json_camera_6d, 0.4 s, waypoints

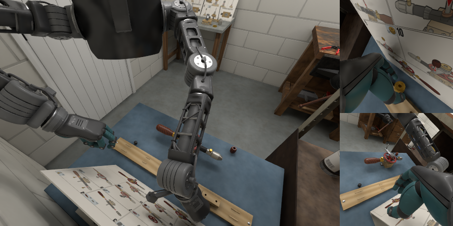R -221 97 482, -1 68 73, 100 -3 4, 42, tips 15 18 124, 23 76 125, 6 76 125, -10 40 66. L 69 305 516, 0 34 94, -62 -74 27, 23, tips 15 -20 125, 15 -73 125, 6 -44 74, -10 -40 66. Base. Camera 614, 1 -68 -73
{"right": {"position": [-0.221, 0.097, 0.482], "rotation": [-0.049, -0.731, 0.681, 0.999, -0.028, 0.042], "gripper": 0.042, "thumb": [0.015, 0.018, 0.124], "index": [0.023, 0.076, 0.125], "middle": [0.006, 0.076, 0.125], "ring": [-0.010, 0.040, 0.066]}, "left": {"position": [0.069, 0.305, 0.516], "rotation": [-0.786, 0.581, -0.209, -0.618, -0.739, 0.269], "gripper": 0.023, "thumb": [0.015, -0.020, 0.125], "index": [0.015, -0.073, 0.125], "middle": [0.006, -0.044, 0.074], "ring": [-0.010, -0.040, 0.066]}, "base": [0.000, 0.000, 0.000]}

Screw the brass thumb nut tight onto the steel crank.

{"right": {"position": [-0.221, 0.097, 0.482], "rotation": [-0.049, -0.731, 0.681, 0.999, -0.029, 0.042], "gripper": 0.042, "thumb": [0.015, 0.018, 0.124], "index": [0.023, 0.075, 0.125], "middle": [0.006, 0.076, 0.125], "ring": [-0.010, 0.041, 0.065]}, "left": {"position": [0.069, 0.308, 0.524], "rotation": [-0.784, 0.586, -0.207, -0.621, -0.738, 0.264], "gripper": 0.023, "thumb": [0.015, -0.020, 0.125], "index": [0.015, -0.073, 0.125], "middle": [0.006, -0.044, 0.073], "ring": [-0.010, -0.040, 0.065]}, "base": [0.000, 0.000, 0.000]}
